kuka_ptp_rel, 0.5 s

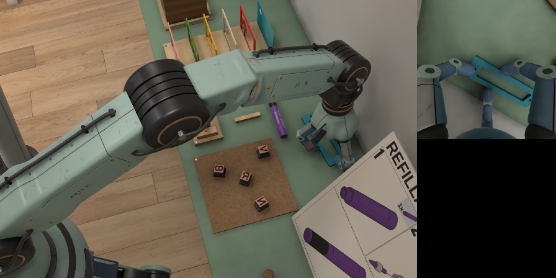R joints -32 48 59 -15 65 -79, 544 309 3, 6 -12 -99, -45 88 -14, 47, tips 0 -29 132, 27 18 133, -27 18 133. Torso joints 178. Base. Camera 403 -239 963, -11 50 -86, 99 11 -7

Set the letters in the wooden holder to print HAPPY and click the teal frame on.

PTP_REL {A1 -0.47, A2 -2.33, A3 0.58, A4 0.14, A5 1.79, A6 -0.01}
GRIP(31.6)
SET_index({index_x -2.0, index_y -3.8, index_z -0.5})
SET_middle({middle_x 1.8, middle_y -2.6, middle_z 0.6})
